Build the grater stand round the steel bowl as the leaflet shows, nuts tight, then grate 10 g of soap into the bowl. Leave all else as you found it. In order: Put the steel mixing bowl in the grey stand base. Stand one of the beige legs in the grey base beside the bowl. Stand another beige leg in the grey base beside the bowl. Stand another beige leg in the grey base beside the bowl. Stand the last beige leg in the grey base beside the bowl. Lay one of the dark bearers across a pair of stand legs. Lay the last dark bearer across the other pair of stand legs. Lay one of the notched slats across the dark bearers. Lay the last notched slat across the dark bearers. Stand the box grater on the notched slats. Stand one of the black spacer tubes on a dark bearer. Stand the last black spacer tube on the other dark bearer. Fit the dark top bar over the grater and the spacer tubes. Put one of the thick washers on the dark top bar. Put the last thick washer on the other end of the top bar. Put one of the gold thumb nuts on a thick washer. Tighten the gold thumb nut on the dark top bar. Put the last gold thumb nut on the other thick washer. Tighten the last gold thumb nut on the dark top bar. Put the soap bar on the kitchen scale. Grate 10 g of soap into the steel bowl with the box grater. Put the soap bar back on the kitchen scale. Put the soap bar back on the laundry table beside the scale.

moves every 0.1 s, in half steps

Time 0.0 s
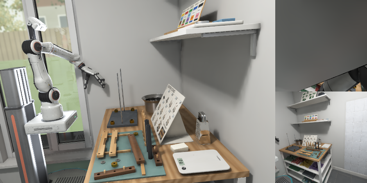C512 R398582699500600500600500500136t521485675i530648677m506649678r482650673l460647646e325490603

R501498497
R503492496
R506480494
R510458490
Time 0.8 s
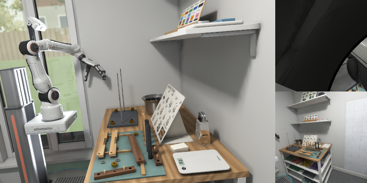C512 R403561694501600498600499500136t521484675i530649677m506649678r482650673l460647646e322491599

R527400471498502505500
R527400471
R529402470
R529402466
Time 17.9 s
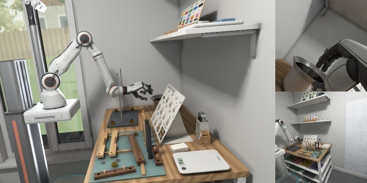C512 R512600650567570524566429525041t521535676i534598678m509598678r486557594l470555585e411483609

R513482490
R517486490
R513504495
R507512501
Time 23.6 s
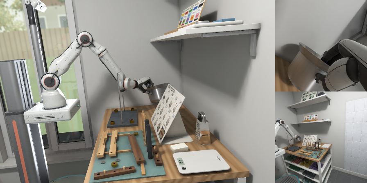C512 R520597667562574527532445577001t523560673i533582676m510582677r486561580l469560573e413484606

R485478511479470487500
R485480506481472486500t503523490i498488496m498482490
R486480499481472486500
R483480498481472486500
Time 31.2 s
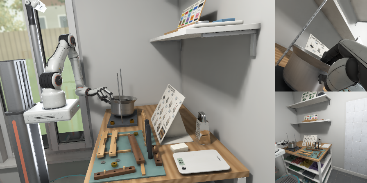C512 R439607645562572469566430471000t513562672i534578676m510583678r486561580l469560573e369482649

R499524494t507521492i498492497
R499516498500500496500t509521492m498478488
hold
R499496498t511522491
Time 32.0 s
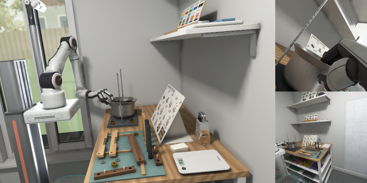C512 R440610645564571469565429472000t514562672i533579676m510583678r486561580l469560573e370486652

R496496493502500495500
R495494487507500492500t514523491m497477487
R495494480509498488500
R495494480508498489500t515523490m497477486
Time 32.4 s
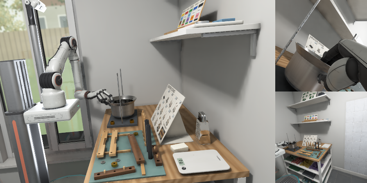C512 R439609642567569473562428469000t515562673i533580677m509582678r486561580l469560573e370486653

R495494482506500490500
Rt516523490i498489496
hold
R499498498t517524490i498487495m501480488
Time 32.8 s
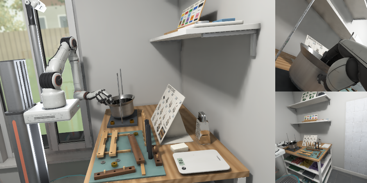C512 R439609641569568475560427467000t515561673i533581677m507581677r486561580l469560573e370487654

hold
Rt517524490i497486495m499479487
R499496498500500496500
hold
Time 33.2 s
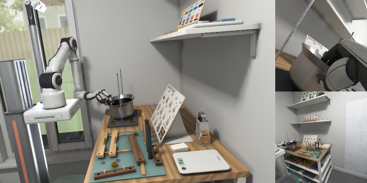C512 R439609641569568475560427467000t518561673i533582678m505580677r486561580l469560573e370487654

R500496500497500499500t517524490m501480488
R500496504495500503500
R503496510494500506500
R505498513492500507500
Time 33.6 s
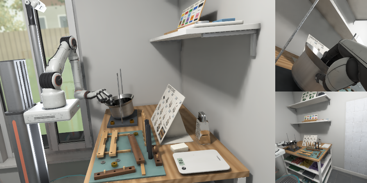C512 R439609642567570473562428469000t521560674i533583678m507579677r486561580l469560573e370486652

R504498511494498506500i497484494m501483489
R502496508495498503500
hold
Rt506525489
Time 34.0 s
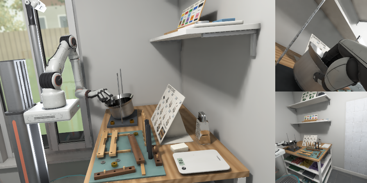C512 R440609644564572472566430471000t528560674i532583678m509577675r486561580l469560573e370484651

hold
hold
Rt503525489
R499498498
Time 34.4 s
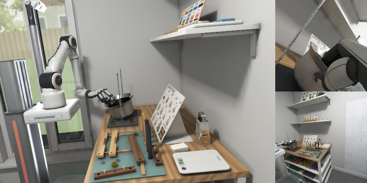C512 R440609644564572472566430471000t528560674i532583678m509576675r486561580l469560573e370484651

R500498496
hold
Rt502525489m498486491
hold
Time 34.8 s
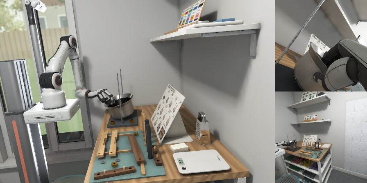C512 R440609644564572472566430471000t528560674i532583678m508576675r486561580l469560573e370485651

hold
R499486498t502525489m500487492
R500478500497500499500
R502478503494500506500
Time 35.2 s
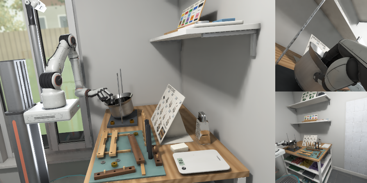C512 R440607644563572471567431472000t527560674i532583678m508576675r486561580l469560573e370483649

R503482510488500511500t501525489
R510486517485500518500
R515492523485500522500
R515496519490500519500t500525489
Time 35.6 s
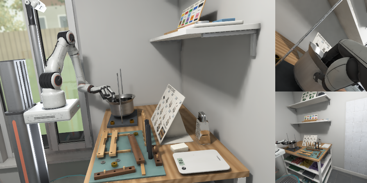C512 R442606648551578464577440478000t527560674i532583678m508577675r486561580l469560573e370477642

R513498516493500513500
R507506505496500505500
R503514501497500499500t499525490
R499512498
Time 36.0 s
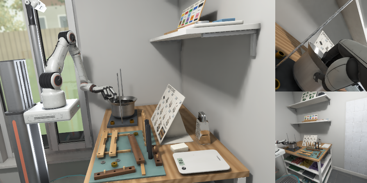C512 R443608649546580462580444479000t527560674i532582678m508577675r486561580l469560573e372477642

hold
Rt498524490i499484494
hold
hold
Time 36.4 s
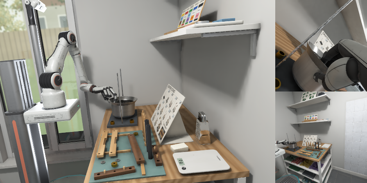C512 R443609649546580462580444479000t527560674i534582678m508578676r486561580l469560573e372478642

R496500497500500496500
R494504494501500493500
R492508493500500491500
R492510493500502491500t497524489i497486494
